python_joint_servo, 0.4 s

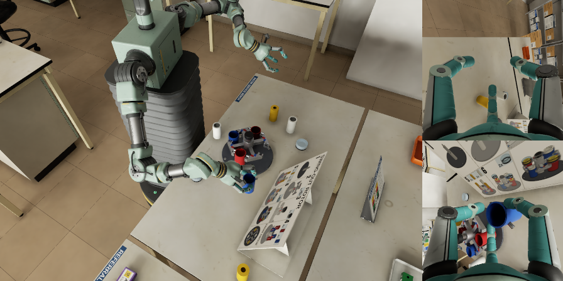R joints 17 41 3 103 -142 88 -49, 559 -355 175, 64 40 -66, -56 -35 -75, 45, tips 0 -25 144, 30 13 146, -30 13 146. L joints 73 65 -91 129 45 -91 -63, 546 339 229, 80 18 -57, 56 13 82, 72, tips 0 44 147, 38 -22 147, -38 -22 146. Torso joints 443. Base. Camera 644 -963 1159, -23 59 -78, 95 31 -4
right.servo_j([0.304, 0.715, 0.061, 1.797, -2.484, 1.537, -0.851])
right.gripper.move(0.045)
right.move_thumb(0.000, -0.025, 0.144)
right.move_index(0.030, 0.013, 0.146)
right.move_middle(-0.030, 0.013, 0.146)
left.servo_j([1.267, 1.129, -1.583, 2.257, 0.780, -1.587, -1.100])
left.gripper.move(0.072)
left.move_thumb(0.000, 0.044, 0.147)
left.move_index(0.038, -0.022, 0.147)
left.move_middle(-0.038, -0.022, 0.146)
torso.move(0.443)
base.move(0.000, 0.000, 0.000)

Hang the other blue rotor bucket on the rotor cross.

right.servo_j([0.553, 0.750, -0.126, 1.753, -2.336, 1.712, -1.031])
right.gripper.move(0.029)
right.move_thumb(0.000, -0.025, 0.143)
right.move_index(0.018, 0.010, 0.142)
right.move_middle(-0.018, 0.010, 0.142)
left.servo_j([1.265, 1.129, -1.584, 2.256, 0.778, -1.586, -1.099])
left.move_index(0.039, -0.023, 0.146)
